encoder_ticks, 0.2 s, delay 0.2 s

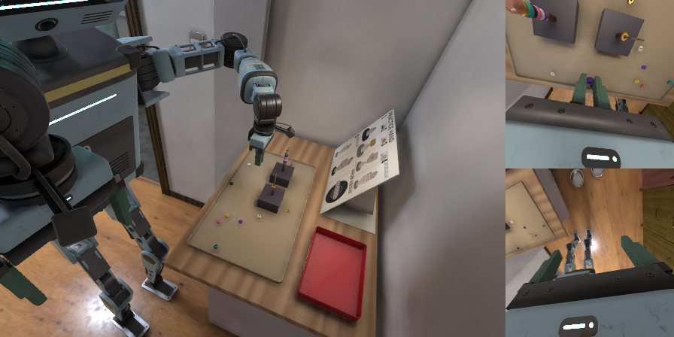R joints 121 42 -74 100 110 -115 64, 416 -221 402, 0 0 -100, 0 -100 0, 110. L joints 116 68 -113 114 91 -78 51, 405 355 138, 0 -1 -100, 10 -100 1, 13. Torso joints 497. Base. Camera 655 -287 710, -29 69 -66, 88 46 9
3423,2531,1210,3187,3299,741,2778,110,3373,2821,765,3347,3086,1156,2624,13,497,0,0,2048

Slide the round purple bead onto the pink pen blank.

3425,2531,1212,3188,3300,740,2779,110,3389,2686,812,3199,3158,1113,2603,10,497,0,0,2048
